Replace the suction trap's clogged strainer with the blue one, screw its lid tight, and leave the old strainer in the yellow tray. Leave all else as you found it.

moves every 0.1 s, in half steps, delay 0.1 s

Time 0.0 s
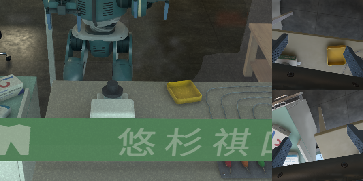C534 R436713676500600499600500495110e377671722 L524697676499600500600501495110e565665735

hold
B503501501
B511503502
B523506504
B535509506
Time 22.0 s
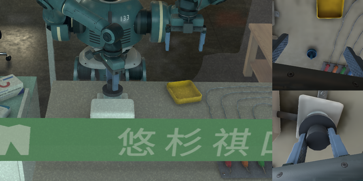C534 R488734603500600500457500590040e427663644 L552697610499600500600501504110e587665672

R500500500500500500490
R500500500500480500490
R500500500500450500500
R500500500500420500500
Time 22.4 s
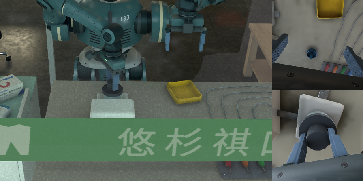C534 R488734603500600500448500585040e427664644 L552697610499600500600501504110e587665672

R500498500500398500500
R500498500500388500500
R500498500499384498500e485522483
R497498499499384498500
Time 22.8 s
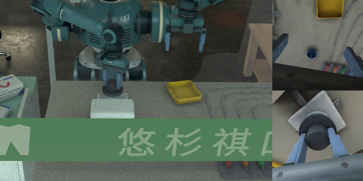C534 R489733603500600500404500527040e424669640 L552697610499600500600501504110e587665672

R497498499499384498500
R497498499501384497500
R497498499502384499500
R496498500502384499500e489522487
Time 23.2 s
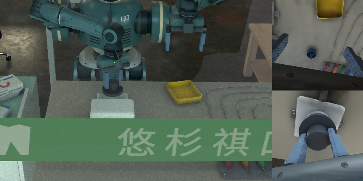C534 R489733603499600499417499444040e421674636 L553697610499600500600501504110e587665672

R496498500502384499500
R495498498502384499500
R495498498502384499500
R494498496502384499500
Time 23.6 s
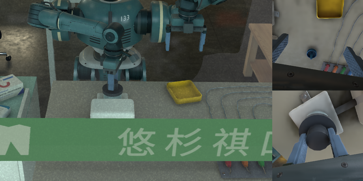C534 R489733603500600499488499401040e420679633 L553697610499600500600501504110e587665672

R494498496502384499500e494518492
R494498496502384499500
R494498496503384501500
R493498495503384501500
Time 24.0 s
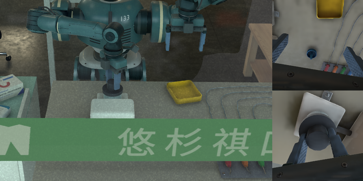C534 R489733603500600499568499427040e419683631 L553697610499600500600501504110e587665672

R496500496503384501500
R496500496500384500500
R496500496498384501500e498510496
R496500496498386501500
